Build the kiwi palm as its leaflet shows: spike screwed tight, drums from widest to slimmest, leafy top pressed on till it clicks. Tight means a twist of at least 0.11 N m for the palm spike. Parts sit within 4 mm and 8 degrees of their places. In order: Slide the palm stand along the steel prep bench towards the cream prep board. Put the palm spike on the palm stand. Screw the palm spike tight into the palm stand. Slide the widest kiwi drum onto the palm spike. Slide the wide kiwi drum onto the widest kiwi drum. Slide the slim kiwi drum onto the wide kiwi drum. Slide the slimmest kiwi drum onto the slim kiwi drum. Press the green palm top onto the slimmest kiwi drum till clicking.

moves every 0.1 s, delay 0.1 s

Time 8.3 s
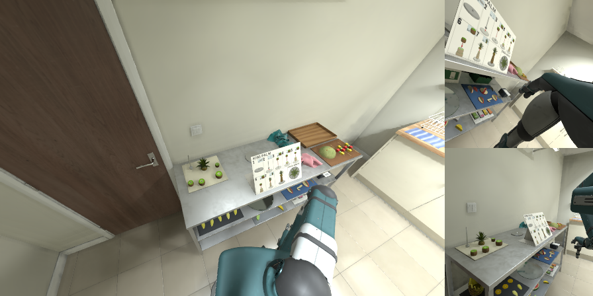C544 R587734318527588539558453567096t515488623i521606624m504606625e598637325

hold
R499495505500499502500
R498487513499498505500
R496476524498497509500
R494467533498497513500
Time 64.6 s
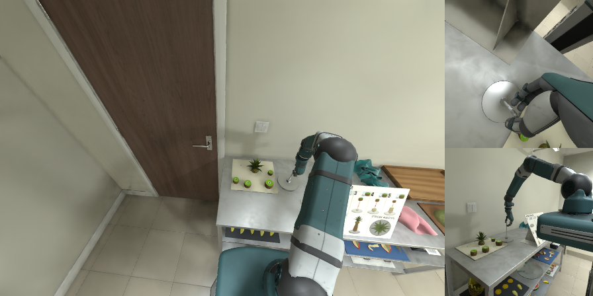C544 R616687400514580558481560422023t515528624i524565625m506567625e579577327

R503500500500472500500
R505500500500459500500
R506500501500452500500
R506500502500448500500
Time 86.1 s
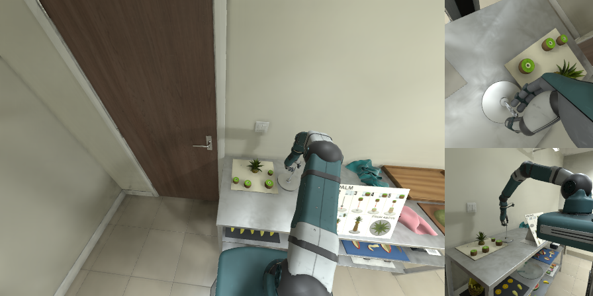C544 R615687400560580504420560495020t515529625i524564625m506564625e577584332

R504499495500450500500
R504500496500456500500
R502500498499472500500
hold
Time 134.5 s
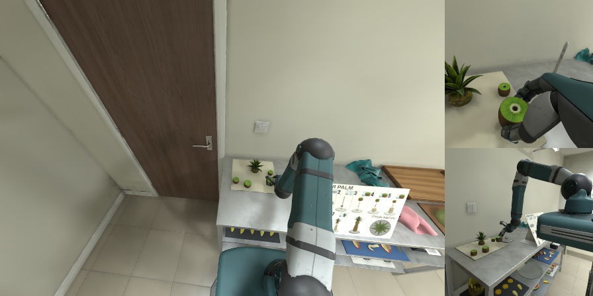C544 R581711392468585542580500560048t515514624i524577625m507577625e571584334

R517460504500503500500
R520457504500504500500
R522455504500504500500
R524453505500504500500
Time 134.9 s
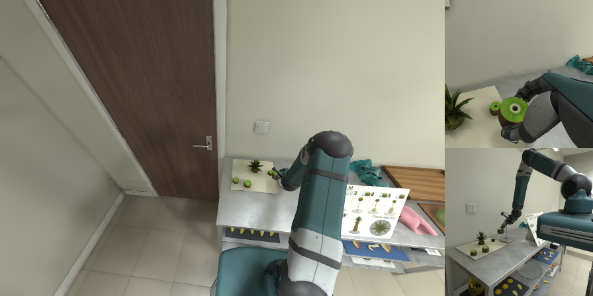C544 R587697393470585544582500557048t515514624i524577625m507577625e571570326

R527456506500505500500
R531460507500505500500
R537471508500506500500
R543486508500507500500
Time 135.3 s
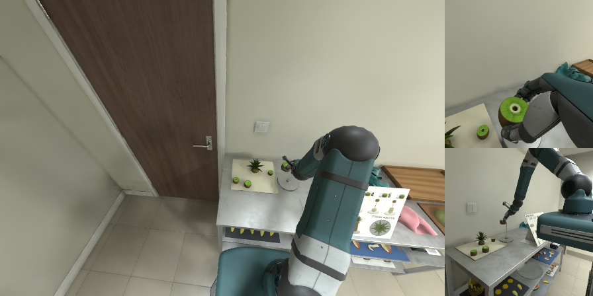C544 R600677397473585546586500550048t515514624i524577625m507577625e572559316

R541498508500506500500
R534503506500505500500
R522503503
R511502500
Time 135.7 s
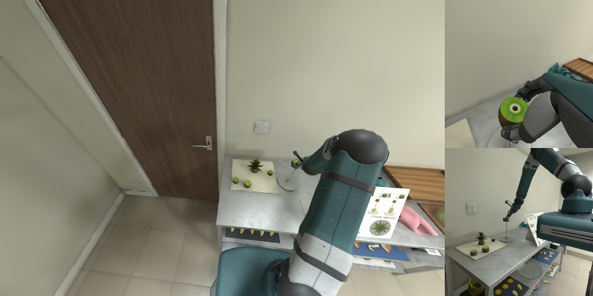C544 R614676400477585548590500543048t515514624i524577625m507577625e577561315

Rt502511499
R501500499500500500500
hold
hold
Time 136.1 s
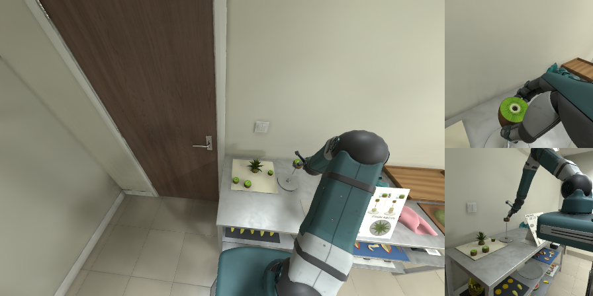C544 R616676400477585548590500543048t516514624i524577625m507577625e578562315

R499507500
R499514500
R499522501
R500526501
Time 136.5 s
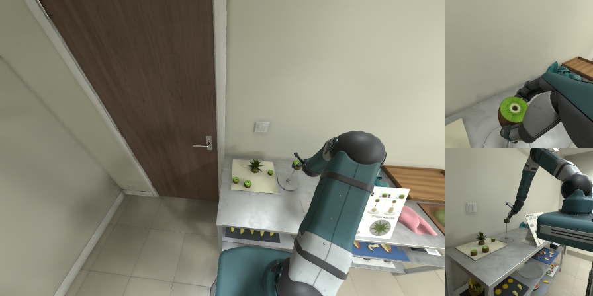C544 R616680400477585548590500543048t516514624i524577625m507577625e579564316

R500533500
R500537500
R500540499
R500541500
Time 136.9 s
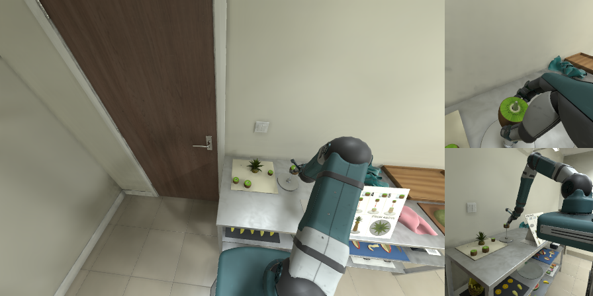C544 R616692400477585548590500543048t516514624i524577625m507577625e582573322

R500541500
R500539500
R500534499
R500526499
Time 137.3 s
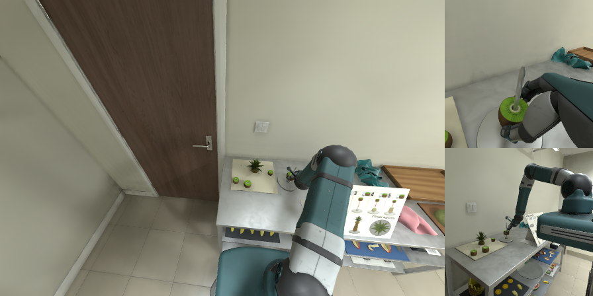C544 R616711400477585548590500543048t515514624i524577625m507577625e585586328

R500515499
hold
hold
hold
Rt500509499i499495500m500496499
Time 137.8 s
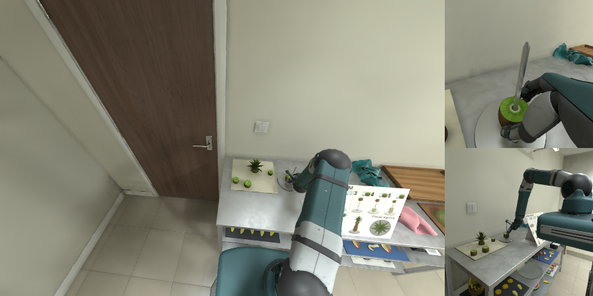C544 R616716400477585548590500543048t516514624i524577625m507577625e587592330

Rt500503500i500499500m500498500
Rt500499500i500501500m500501500
Rt500497500i500503500m500503500
Rt500495500i500505500m500505500
Rt500491500i500510500m500511500
Rt500494500i500508500m500508500
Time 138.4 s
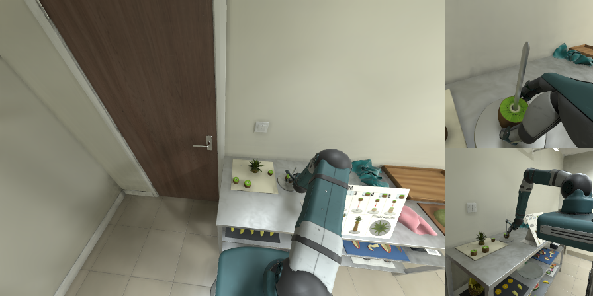C544 R616716400477585548590500543057t515510625i524582625m507582626e587592330

Ri500504500
hold
hold
R501490498
R501478495
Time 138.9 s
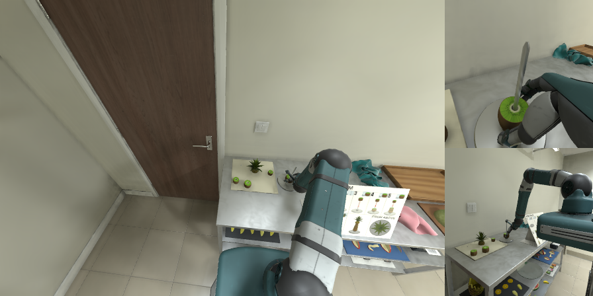C544 R616716400477585548590500543068t515505625i524588625m507588626e587592330

R501466490500501500500
R498463484
R489476474500501500500
R478493467500500500500
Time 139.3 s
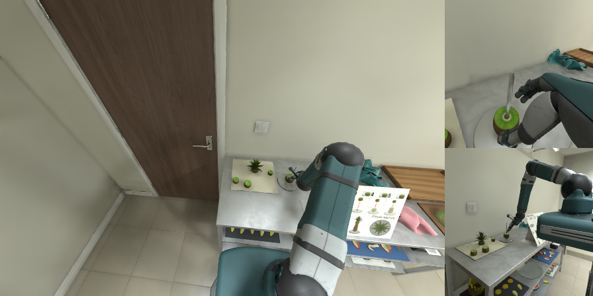C544 R616702395478585548591500542069t515505625i524588625m507589626e585581326

R464501472500497500500
R454500483500494500500
R449496492499491500500
R448493498499490500500
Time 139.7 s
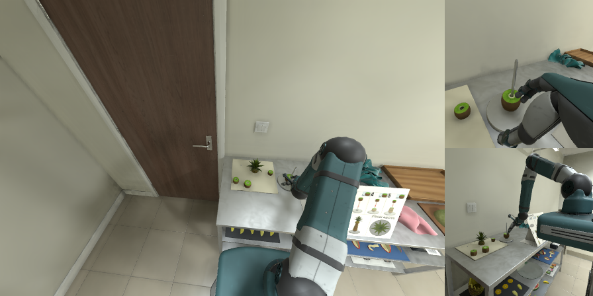C544 R603702385476585548589499545069t515505625i524588625m507589626e581574324

R448492501500490500500
R448492502500490501500
R447491502500489501500
R447491502500489500500
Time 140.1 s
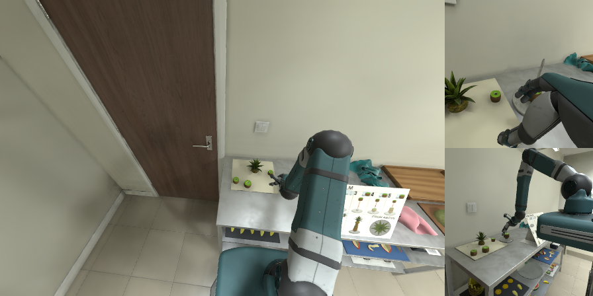C544 R583699384470585544582500557069t515505625i524588625m507589626e571570325

R448491502500489500500
R452492502500490501500
R460493501500491501500
R470495501500493500500
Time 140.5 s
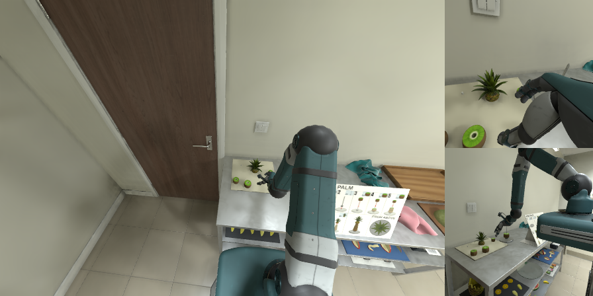C544 R560695384463585538571500570069t515505625i524588625m507589626e560566325

R483497501
hold
R498500500
hold
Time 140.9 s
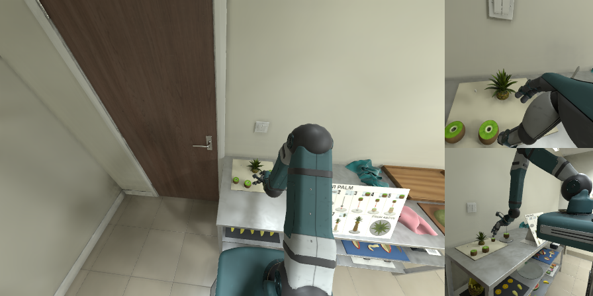C544 R555694384461585536568500574069t515505625i524588625m507589626e555565325

hold
hold
R496510503500499500500
R493520506500498500500
R489531509500497500500
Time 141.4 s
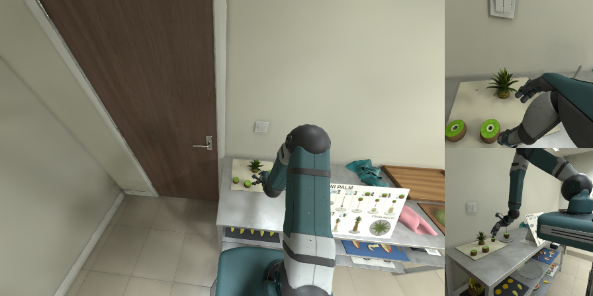C544 R553696385461585536567500574069t515505625i524588625m507589626e555566326

R488536511500497500500
R488534510500497500500
R489529508500498500500
R490526507500498500500
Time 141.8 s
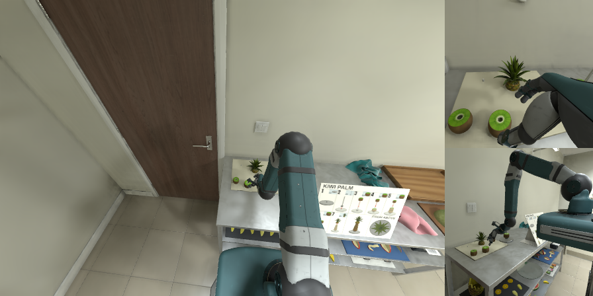C544 R548710389459585534564500577069t515505625i524588625m507589626e553579334

R490525508500498500500
R491522508500498500500
R493518506
R496511504501499500500
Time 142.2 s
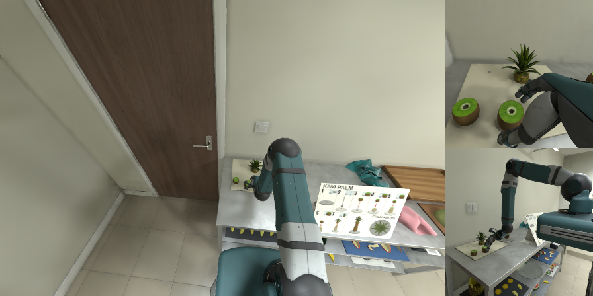C544 R545719391458585532562500579069t515505625i524588625m507589626e551589339

hold
hold
R500500499
Rt500505500i500495500m500495500
hold
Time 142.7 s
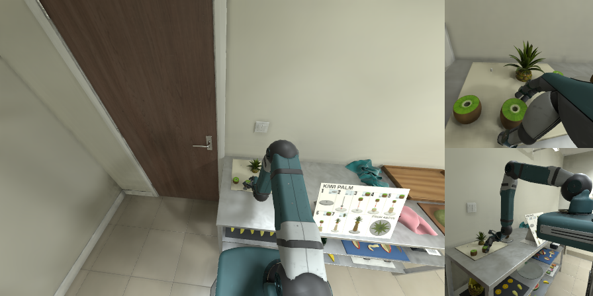C544 R544722392458585533561500579068t515505625i524588625m507588626e550592340

Rt500505500i500495500m500495500
Rt500504500i500495500m500495500
Rt500504500i500495500m500495500
Rt499504500i500495500m500495500
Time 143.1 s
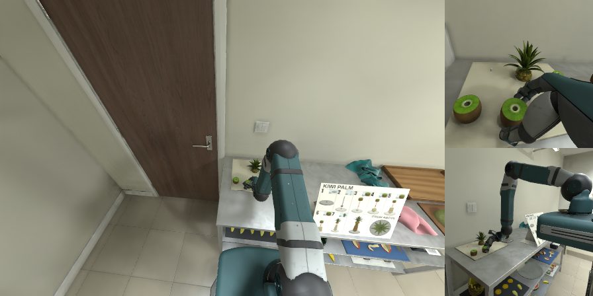C544 R543722392458585533561500579055t516511625i524581625m507581626e550592340

Rt499504500i500495500m500494500
Rt500504500i500495500m500494500
Rt500504500i500495500m500494500
Rt500501500i500499500m500499500
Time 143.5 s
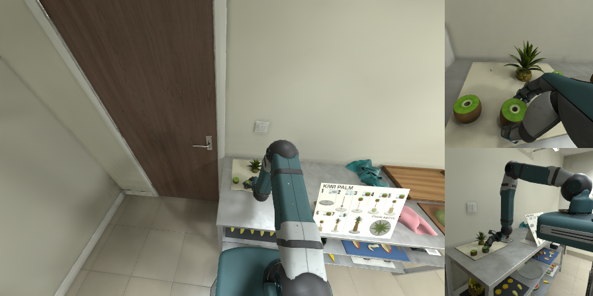C544 R543722392458585533561500579046t515514625i524575626m507575626e550592340

Rt500506500i499498500m500498499
Rt501511498i499497499m500496498
Rt501513498i499495499m499495498
hold
Rt500512498i500493499m500492498
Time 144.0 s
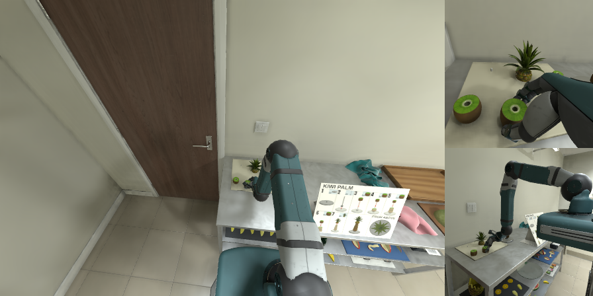C544 R543722392458585533561500579043t515516624i524575625m506575625e550592340

hold
hold
R500489500
R501478500
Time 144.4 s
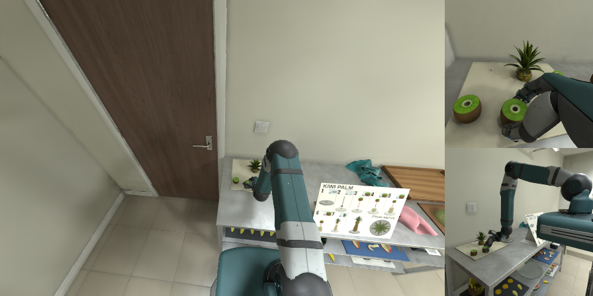C544 R543722392458585533561500579042t515517624i524573625m507574625e550592340

R506471501500501500500
R512470501500503500500
R522469502500505500500
R531469503500507500500
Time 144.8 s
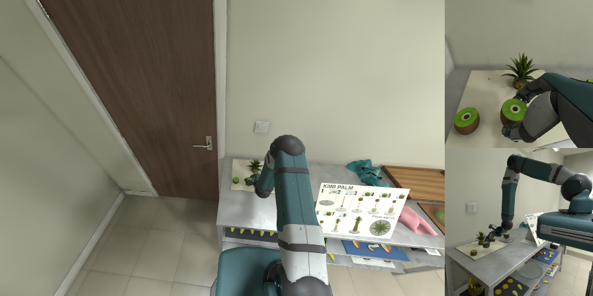C544 R546712393459585533562500578041t515517624i524573625m507573625e551582337

R538469503499508500500
R542470503500509500500
R544470504500509500500
R545470504500509500500
